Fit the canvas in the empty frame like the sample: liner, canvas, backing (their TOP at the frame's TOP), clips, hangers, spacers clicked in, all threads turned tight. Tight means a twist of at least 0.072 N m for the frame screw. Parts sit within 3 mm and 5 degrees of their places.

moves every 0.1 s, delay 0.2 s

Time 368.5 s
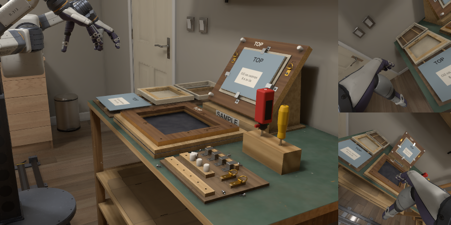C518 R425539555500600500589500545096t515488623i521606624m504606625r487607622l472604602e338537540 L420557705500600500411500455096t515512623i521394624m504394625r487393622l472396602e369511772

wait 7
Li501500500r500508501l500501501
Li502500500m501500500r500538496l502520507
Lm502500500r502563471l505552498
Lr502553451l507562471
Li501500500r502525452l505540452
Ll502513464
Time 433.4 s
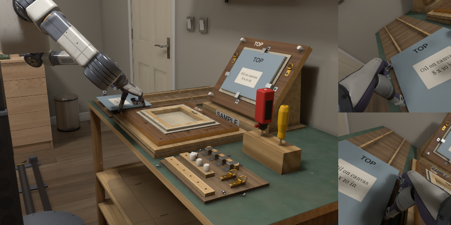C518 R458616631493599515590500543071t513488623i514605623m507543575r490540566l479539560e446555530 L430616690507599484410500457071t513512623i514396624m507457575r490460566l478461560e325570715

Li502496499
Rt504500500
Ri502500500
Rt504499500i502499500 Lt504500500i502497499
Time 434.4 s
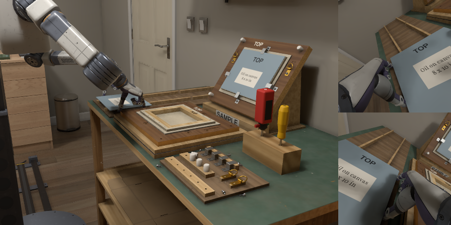C518 R458615631493599515590500543071t515487623i515603624m507543575r490540566l479539560e446555530 L430615690507599484410500457071t514512623i515395624m507457575r490460566l478461560e325569715

R525470499 L526470494500499500500
R536470497t504502500i502494501e514476495 L537470492t506500500
R539473497i502494501e514475495 L541473492t507499500
R536476497501498500500t505503500i502495501 L537476492499499499500t507498500
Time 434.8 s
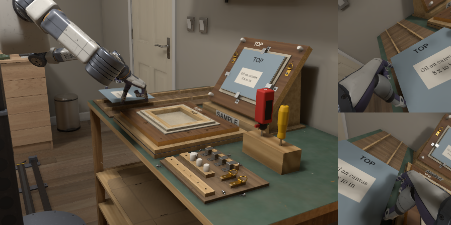C518 R464605630493599515590500543070t515486622i515600625m507543575r490540566l479539560e449550528 L435605690507599485410500457072t514512622i515395624m507457575r490460566l478461560e332570716

R527482498t507503501 L528482493t509497501
R518486499t505504501i502495501 L520486494
R510491501t503504501i502495502 L513491496t507497501
R504495502t502504501i502494502 Lt506497500
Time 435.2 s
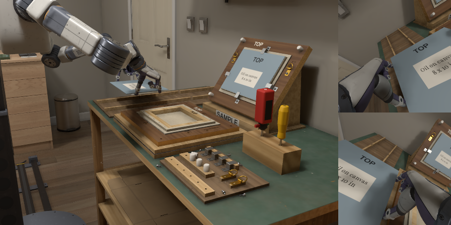C518 R479596628493599515590499544068t516487622i516598625m507543575r490540566l479539560e454541526 L449596687507598484410500456071t515511622i516394624m507457575r490460566l478461560e348570713

Lt504497500
Rt504502500 Lt504498500
Rt505501500i502496501 Lt502498500i501498499
Rt506501500i502497500
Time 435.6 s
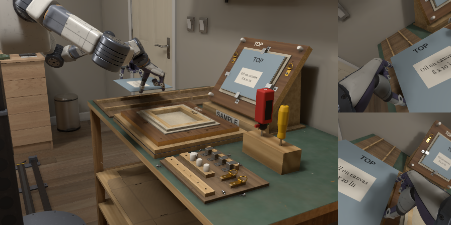C518 R482594628493599516590499544064t515490623i515596626m507543575r490540566l479539560e454540526 L452594687507598484410500456070t515510623i516394624m507457575r490460566l478461560e352570713

Rt505501500i502498500 L501500498500500500500t501498500
Ri502500500 Lt505498501
Li502498499
Rt502501500 Lt507499501 B500499500
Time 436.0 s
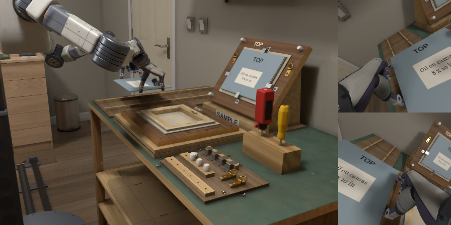C518 R482594628493599516590499544063t517491622i516595626m507543575r490540566l479539560e454540526 L452594687508598484410500455069t512510622i515395624m507457575r490460566l478461560e352570713

Lt504498501 B500497500
Lt506499501 B500496500
Lt505498501 B500494500
Lt501498500 B500493500
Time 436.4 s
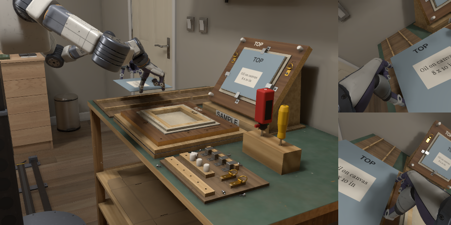C518 R482594627493599516590499544063t516491622i516597626m507543575r490540566l479539560e455540526 L453594687508598485410500455069t513510622i515395624m507457575r490460566l478461560e352570712

Lt506498500i503496498 B500492500
Ri501498501 Lt505498500 B500491500
Lt507498501i503496498 B499490500
Lt505498501 B499489500
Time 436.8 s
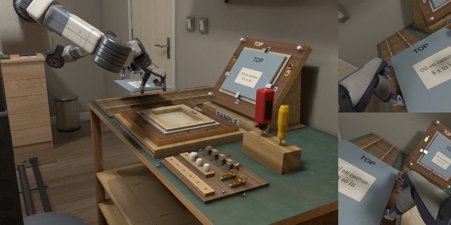C518 R484594625493599516590499544063t516491622i516597626m507543575r490540566l479539560e456540523 L454594684508599485411500455069t513510622i515395624m507457575r490460566l478461560e353570710

Lt501498501i502495498 B500489500
Ri502499500 Lt504498501 B500490500
Lt504498500 B500490500
Ri502500500 Lt506499500i502495497 B500491500
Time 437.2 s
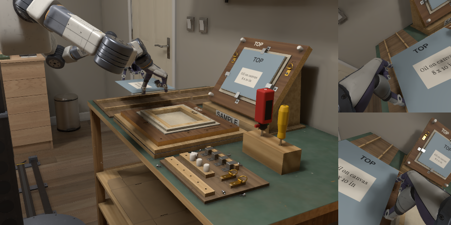C518 R485594620493599516590499544063t515491622i515596626m507543575r490540566l479539560e458540519 L456593679508599485410500455069t512510622i515394624m507457575r490460566l478461560e355570706

Ri502500500 Lt501499500 B500492500
Lt506499501 B500493500
Lt505499501 B500494500
B500496500
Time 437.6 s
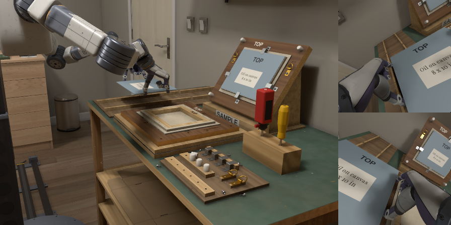C518 R487594617493599516590499544063t515491622i515597626m507543575r490540566l479539560e459540516 L458594676508599485410500455069t512509622i515393623m507457575r490460566l478461560e357570702

Ri503499501 Lt506499500 B500498500
Lt504499500i502495498
Ri503498501 Lt505499500 B500499500
Lt501499500 B500497500
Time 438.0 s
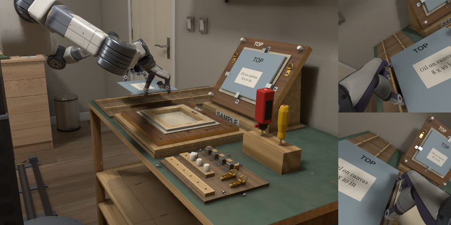C518 R488594616493599516590499544064t515492622i515598626m507543575r490540566l479539560e460540514 L459594675507599485410500455069t513509623i515393623m507457575r490460566l478461560e358570700

Lt505499500 B500495500
Ri502499500 Lt507500500i502497498 B500494500
Ri502500500 Lt506500500 B500493500
Lt506500500 B499492501
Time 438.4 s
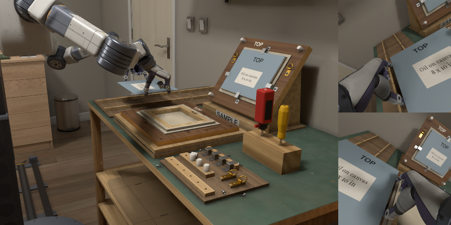C518 R488594615493599516590499544063t516492622i516597626m507543575r490540566l479539560e461540513 L459594674508599485411500455069t512508622i515392623m507457575r490460566l478461560e358570700

Lt506499501 B499490501
Li502496498 B500490500
Li502496498 B500490500
Ri502499500 Lt504499500i502496498 B500490500
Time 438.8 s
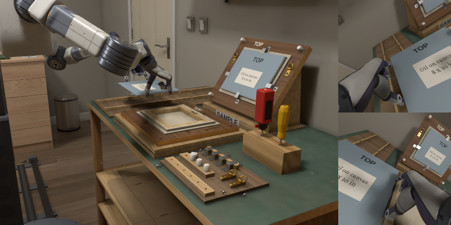C518 R489594612493599516590499544064t516492622i516598626m507543575r490540566l479539560e462540510 L460594671508599485411500455069t513509622i515393623m507457575r490460566l478461560e359570696

Lt501499500 B500489500
Ri502498501 Lt505499500 B500490500
B500491500
Ri501497501 Lt507500500 B500492500
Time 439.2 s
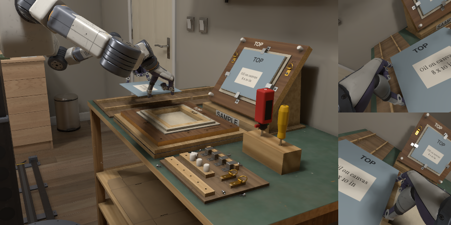C518 R492594608493599516590499544063t516492622i516598625m507543575r490540566l479539560e464540506 L463594667508599485411500455069t512509622i515393623m507457575r490460566l478461560e362570693

Lt506499500i502496498 B500493500
Lt503499501i502496498 B500494500
Ri502499500 Lt505499501 B500496500
Lt502499501
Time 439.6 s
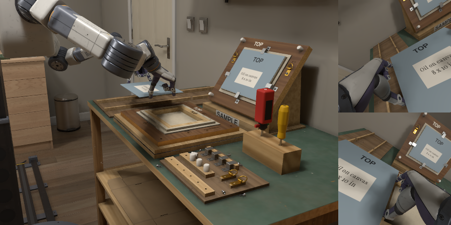C518 R494594605493599516590499544063t515492622i515597626m507543575r490540566l479539560e466540503 L464594664508599485410500455069t513509622i515393623m507457575r490460566l478461560e363570689

Lt506499500
B500499500
Lt505499500 B499497500
Ri502498501 Lt506499500 B499495500
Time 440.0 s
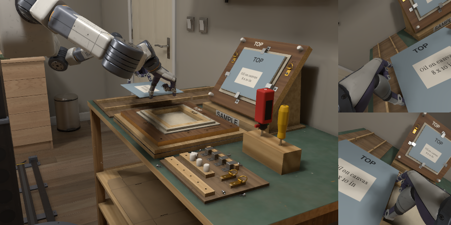C518 R494594604493599516590499544063t515492622i515597625m507543575r490540566l479539560e466540502 L464594663508599485411500455069t513509623i515393623m507457575r490460566l478461560e364570688

Ri503497501 Lt505499500 B500493500
Lt504499501i502495498 B500492500
Lt505499501 B500491500
Lt506499501 B500491500
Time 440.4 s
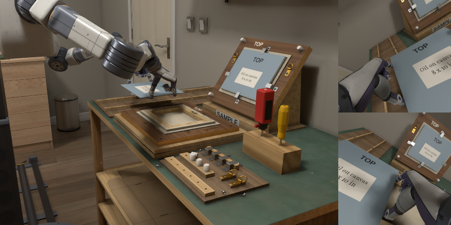C518 R495594602493599516590499544063t515492622i515597626m507543575r490540566l479539560e467540500 L465593661508599485410500455069t513509622i515393623m507457575r490460566l478461560e364570687

Lt506499500 B500490500
Ri502497501 Lt506500500 B500490500
Lt505500500 B500489500
Lt506500500i501497498 B500490500
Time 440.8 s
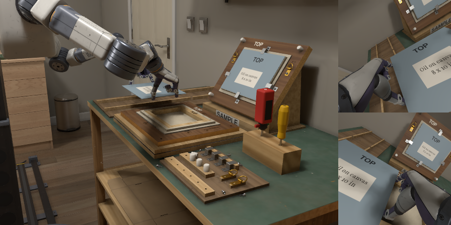C518 R497594598493599516590499544063t516491622i516596626m507543575r490540566l479539560e469540497 L467594658508599485410500455069t513509623i515392623m507457575r490460566l478461560e366570683

Lt504499500 B499490500
Lt505499500 B499491500
Li502496498 B500492500
Lt505499500i502496498 B501494500
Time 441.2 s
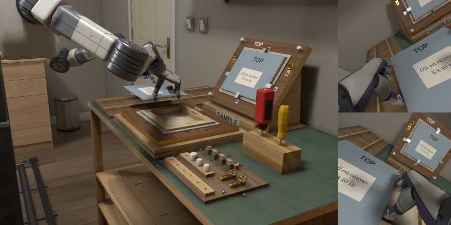C518 R498594594493599516590499544063t516491622i516596626m507543575r490540566l479539560e471540493 L469594654507599485410500456069t513509622i515393623m507457575r490460566l478461560e368570679

Ri502498501 Lt506499501 B500495500
Lt505499501 B499496500
hold
Ri502498500 Lt506499500
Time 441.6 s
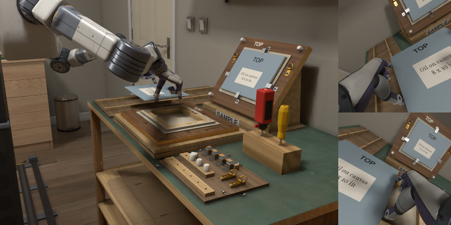C518 R500594592493599516590500544063t516491622i516596626m507543575r490540566l479539560e472540491 L470594651507599485410500455069t513509622i515393623m507457575r490460566l478461560e369570677

Ri502499500 Lt504499500 B500499500
Ri502500500 Lt505499500 B500497500
Lt501499500 B500495500
Lt506499501 B500493500
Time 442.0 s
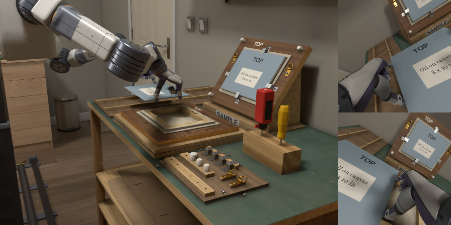C518 R500594592493599516590499544063t516491622i516597626m507543575r490540566l479539560e472540490 L470594651508599485410500455069t513509622i515393623m507457575r490460566l478461560e370570676

Lt505499500 B500492500
Lt507499500i503495497 B500491500
Lt504499500 B500490500
Lt506499501 B500490500
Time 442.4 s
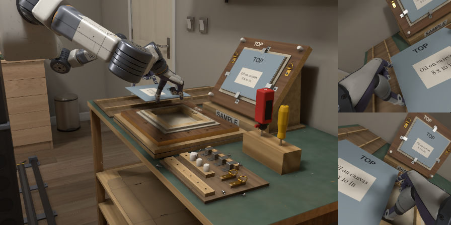C518 R501594589493599516590499544063t516491622i516597626m507543575r490540566l479539560e474540488 L472594648508599485411500455069t513509622i515393623m507457575r490460566l478461560e371570674

Lt501499501 B500490500
Lt506500501 B500490500
Lt501499500 B499489501
Lt505500500 B499490501
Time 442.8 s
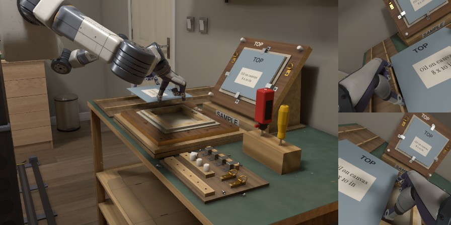C518 R503594585493599516590499544063t516491622i516597626m507543575r490540566l479539560e475540484 L474594644508599485411500455069t512509623i515392623m507457575r490460566l478461560e373570670

Lt506500500i502496498 B500491500
Lt502499500i502496498 B500493500
Lt505499500 B500494500
Lt506500500 B500495500
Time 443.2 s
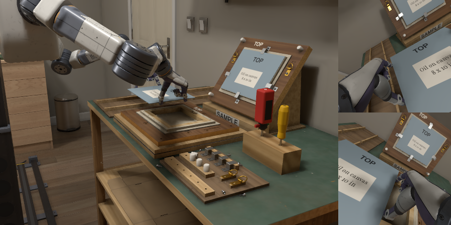C518 R505594582493599516590499544063t516491622i516597626m507543575r490540566l479539560e477540480 L475593641508599485411500455069t512509623i515392623m507457575r490460566l478461560e374570666

Lt504500500i502496498 B500497500
Lt506500500 B500498500
Lt502499500 B500494500
Ri501499500 Lt506499501 B500481500
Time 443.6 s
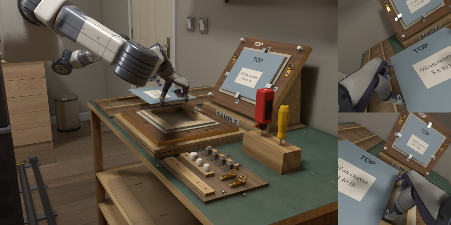C518 R506594580493598516590499544063t516491622i516597626m507543575r490540566l479539560e478540478 L476594639508599485411500455069t512509622i515392623m507457575r490460566l478461560e375570664

Lt505499501 B499465500
Lt502499500 B499453500
Lt506500500 B499446500
Ri502498501 B499446500
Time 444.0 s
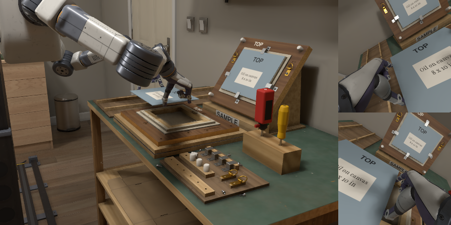C518 R509594573493599515590499544063t516491622i515597625m507543575r490540566l479539560e482540472 L480594632508598484411500455069t512509623i515393623m507457575r490460566l478461560e378570658

Lt505500500 B499454501
Lt506499500 B499468501
Lt504499500 B499485500
Lt506499500
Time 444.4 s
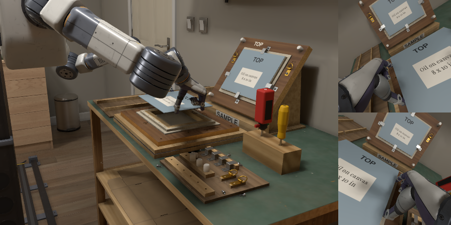C518 R520594552493598516590499545063t515491622i515597626m507543575r490540566l479539560e491540452 L490594611507599485411500455069t513509622i515393623m507457575r490460566l478461560e388570639

Lt505499501i502496498
Li502496498
Li502496498
Ri503499501 Lt501499500i502496498
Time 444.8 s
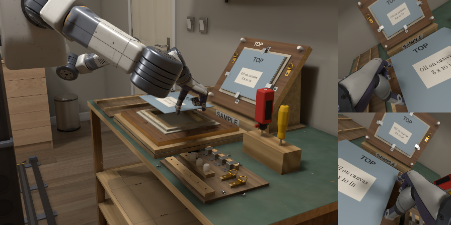C518 R520594551493599516590499545063t515491622i515597626m507543575r490540566l479539560e493540449 L490594610508598485411500455069t513509623i515393623m507457575r490460566l478461560e390570635

Lt506500500i502496498
Ri503499500 Li502496498
Li502496498
Ri502500500
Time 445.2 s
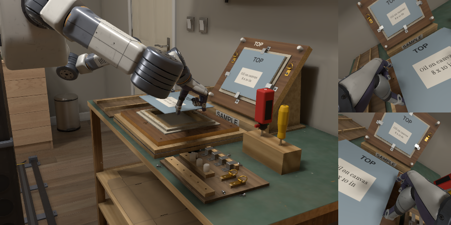C518 R520594551493598516590499544063t516491622i516597626m507543575r490540566l479539560e493540449 L490594610508599485411500455069t513509623i515393623m507457575r490460566l478461560e390570635

hold
hold
Lt501498500
Lt506499500
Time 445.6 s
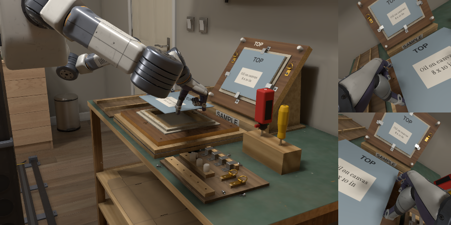C518 R520594551493599516590499544063t516492622i516598626m507543575r490540566l479539560e493540449 L490594610508599485411500455069t513509623i515393623m507457575r490460566l478461560e390570635

Lt504499500i502495497
R499506502 L501506497t506500500
R500515500500500501500 L503515496t505499501
R501519499i502500500 L504519496
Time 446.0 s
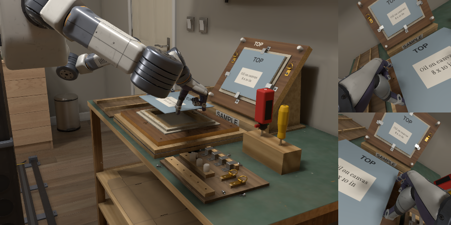C518 R520594551493599516590499544063t516492622i516598626m507543575r490540566l479539560e493540449 L490594610508599485411500455069t513509622i515393623m507457575r490460566l478461560e390570635

R501516500 L504516496
R500510501 L503510497t501499500
Lt506500500
R498501502
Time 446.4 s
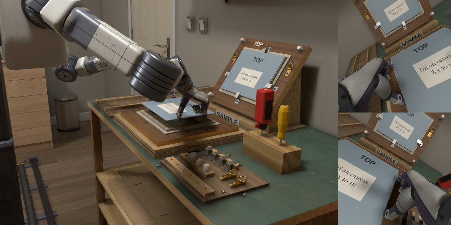C518 R521601550492599515590500544063t516492622i516598626m507543575r490540566l479539560e492542449 L492600609507599485411500455069t513509623i515392623m507457575r490460566l478461560e389571633

R498500502i501499500
Lt505499500
Ri501498501 Lt506499500i501496498
Lt503499500
Lt501499500
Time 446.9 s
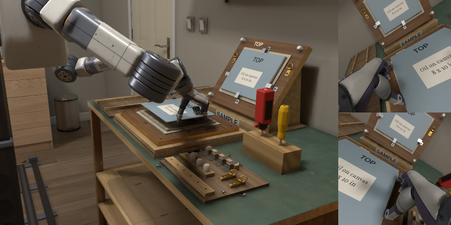C518 R521601550492599515590500544063t516492622i515598625m507543575r490540566l479539560e491543449 L492601609507599485411500455069t513509623i516392623m507457575r490460566l478461560e389572633

Ri502498500 Lt505499501
hold
Lt507500501
Lt504499500
Lt506500500
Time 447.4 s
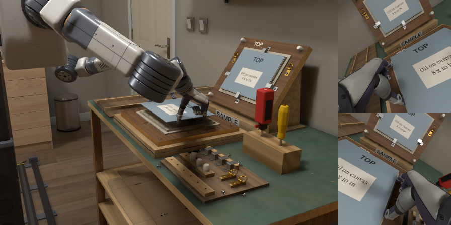C518 R521601550492599515590500544063t516492622i515597626m507543575r490540566l479539560e491543449 L492601609508599485411500455069t512509623i515393623m507457575r490460566l478461560e389572633

Ri501498501 Lt504499500
Ri501497501 Lt506500500
Lt505499500
Ri502497501 Lt506499501
Lt505499501
Ri502497501 Lt504499501
L501500498t506499500
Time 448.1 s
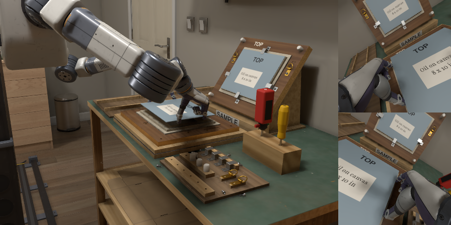C518 R521601550492599515590500544063t516492622i515596626m507543575r490540566l479539560e491543449 L492601609507599485411500455069t513509623i515393623m507457575r490460566l478461560e389572633

hold
Ri502498501 Lt505499500
hold
Ri502499500 Lt506499500
Lt506499500
Ri502500500
Lt505499501
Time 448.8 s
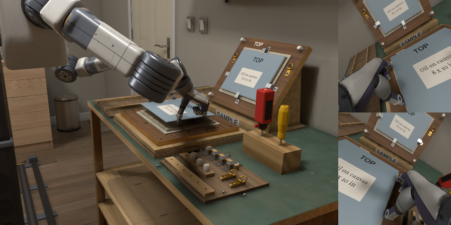C518 R521601550492599515590500544063t516492622i515596626m507543575r490540566l479539560e491543449 L492601609507599485411500455069t513509622i515393623m507457575r490460566l478461560e389572633

hold
Lt504499500
Lt506499500
Lt502499500
Lt505499500
Lt506499501
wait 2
Lt504499500
